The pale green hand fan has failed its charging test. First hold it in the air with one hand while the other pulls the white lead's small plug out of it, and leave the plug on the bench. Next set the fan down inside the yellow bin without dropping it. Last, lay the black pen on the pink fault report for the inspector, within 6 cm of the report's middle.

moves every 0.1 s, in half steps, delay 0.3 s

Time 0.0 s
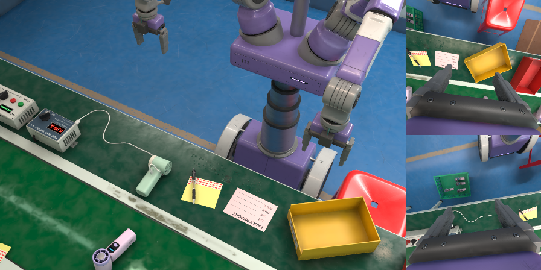C551 R452736549500600500586500449094e499635588 L578735427500600500586500449094e613647486

hold
R500504500 L500504500
R500514500e500514500 L500514500e500514500
R500528500e501530502 L500528500e500530500
R500538500e500540500 L500538500e500540500
R500546500e498542497 L499546498e499542498
R500550500e495542496 L500550500e498544497
R500544500e497542499 L500546500e499542498
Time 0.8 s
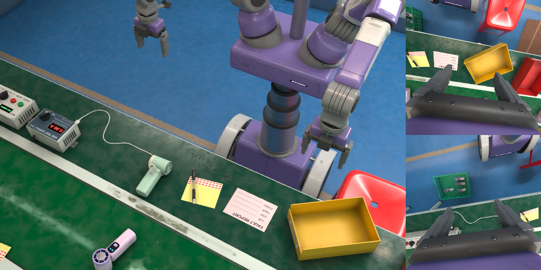C551 R452740549500600500586500449094e499638588 L578738427500600500586500449094e613650486

R500540500e500540500 L500540500e500540500
R500538500e500540500 L500538500e500540500
R500538500e500540500 L500538500e500540500
R500542500e500540500 L500542500e500540500
R500540500e500540500 L500540500e500540500
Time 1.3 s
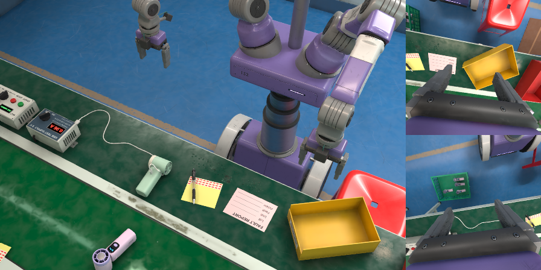C551 R452754549500600500586500449094e498650588 L578752427500600500586500449094e613662485

R500538500e500540500 L500538500e500540500
R500538500e500540500 L500538500e501540502
R500540500e500540500 L500540500e500540500
R500536500e501538502 L500536500e501538502
R500524500e505534504 L500524500e502534503
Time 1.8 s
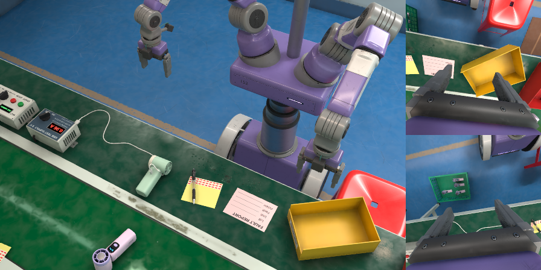C551 R452765549500600500586500449094e498661588 L578763426500600500586500449094e613673485

R500510500e505518504 Le502518503
hold
hold
hold
hold
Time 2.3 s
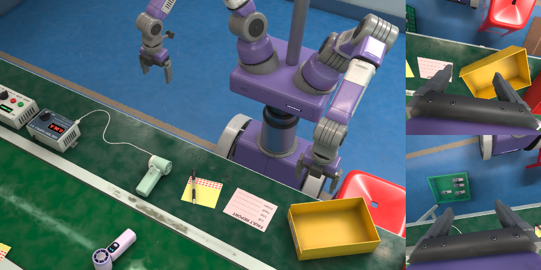C551 R452771549500600500586500449094e499670589 L578770426500600500586500449094e613682486

R499498494497494499500 L483506507498500501500
R497496486495488498493 L464508513495500503500
R492496477493480499500 L440510520493500504500
R492494470492472498488 L421514526491498505500
R491490464489468497500 L410516532490498506500
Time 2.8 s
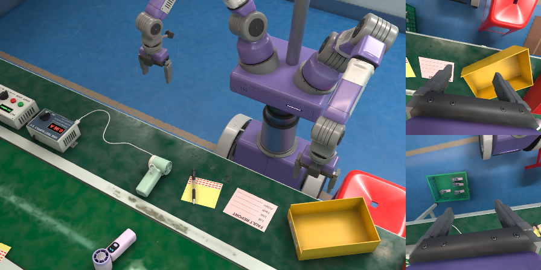C551 R452771548500600499588499452094e499670588 L575770427499600499586500449094e613681486

R491490464489466497482 L406516533488500507500
R491490464489466497500 L404516534488500507500
R491490464486466496477 L406518533488498507500
R492492465486468496500 L408516532488498507500
R492492465489468497477 L410516532488500507500
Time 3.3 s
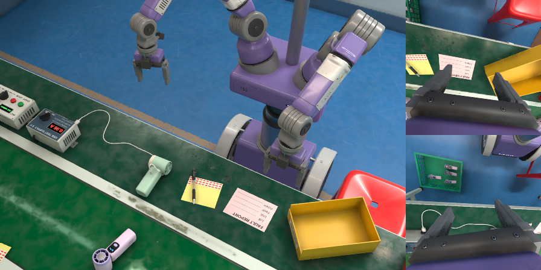C551 R449768539504599490598494479094e496672586 L552774436494599489587500450094e604680488

R492490465489468497500 L409516533488500507500
R492490465487468498495 L406516533490500506500
R490490466487468498500 L404514534488500507500
R491490464487466498494 L406514533488500507500
R492490465489466497500 L406516533488498507500
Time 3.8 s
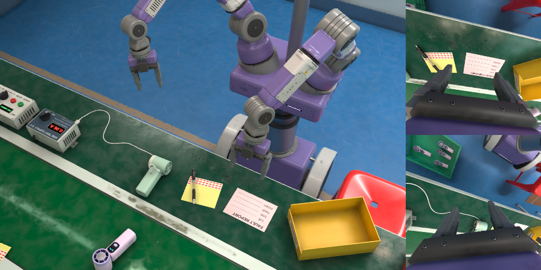C551 R447766529512598481599490511061e492675583 L527779445488597478587499451094e589681492

R492490465489468497495 L406516533488498507500
R492490465487468498500 L408514532488500507500
R493490467487468498495 L409514531488500507500
R493490467489468497500 L409516533488500507500
R492492465489468497494 L406516533488500507500
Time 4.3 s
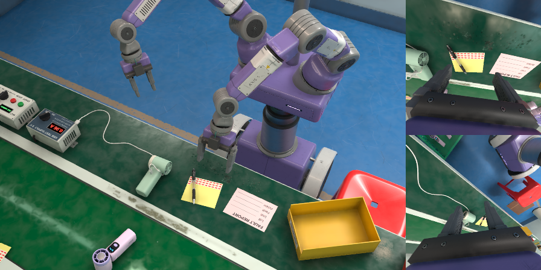C551 R444763519521595476590491543050e485679580 L500783454483593467588499452094e569687499

R492492465489466497500 L404514534488500507500
R492490465489466497495 L406514533488498507500
R493490467489468497500 L410514532488498507500
R495490471489470497500 L416514529490500506500
R494492478492478498500 L435510523491500505500
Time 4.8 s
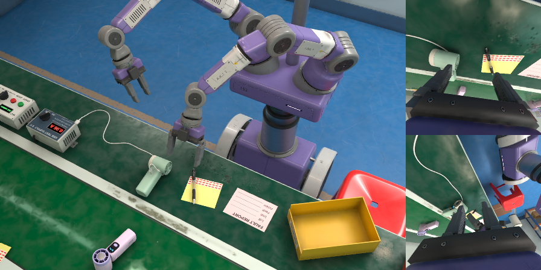C551 R442760511531591474573494568039e478687574 L477787463478588458588499452094e551698510

R496496484493486499500 L456508516493500504500
R500498491496492500500 L479502507
L495500503
hold
hold
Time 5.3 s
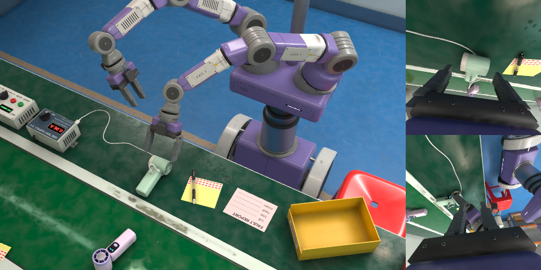C551 R441758504539589475555500584034e473695568 L457790470475583450588499453094e539714519

L498510492
L496520484499502498500
L493534476499502494500
L492542470498502492500
L491544473497502495500
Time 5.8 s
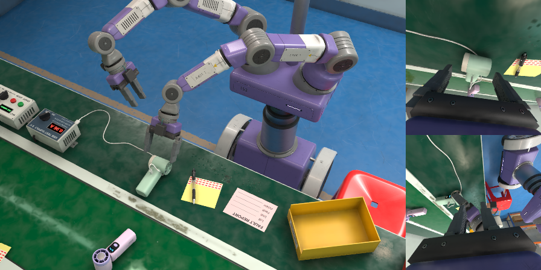C551 R441758504539588475554500584034e473695567 L456792469474583450588499453094e539715519

L491536475498502497500
L495524482
L497516490
hold
L499502498
